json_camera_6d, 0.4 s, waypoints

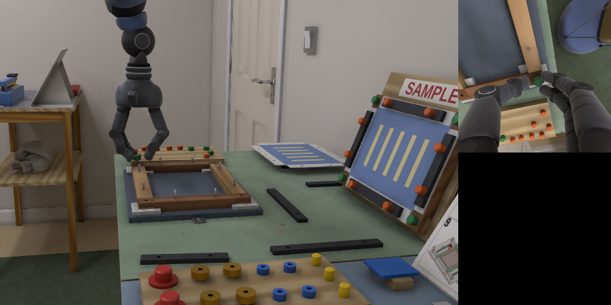R -217 -2 1179, -3 97 23, -100 -5 6, 21, tips 0 -22 177, 15 21 178, -15 21 178. Base. Camera 339, 3 -97 -23
{"arm": {"position": [-0.217, -0.002, 1.179], "rotation": [-0.069, 0.224, -0.972, -0.997, -0.045, 0.061], "gripper": 0.021, "thumb": [0.000, -0.022, 0.177], "index": [0.015, 0.021, 0.178], "middle": [-0.015, 0.021, 0.178]}, "base": [0.000, 0.000, 0.000]}

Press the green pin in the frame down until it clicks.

{"arm": {"position": [-0.228, -0.019, 1.176], "rotation": [-0.069, 0.224, -0.972, -0.997, -0.045, 0.061], "gripper": 0.020, "thumb": [0.000, -0.023, 0.176], "index": [0.015, 0.021, 0.178], "middle": [-0.015, 0.020, 0.178]}, "base": [0.000, 0.000, 0.000]}
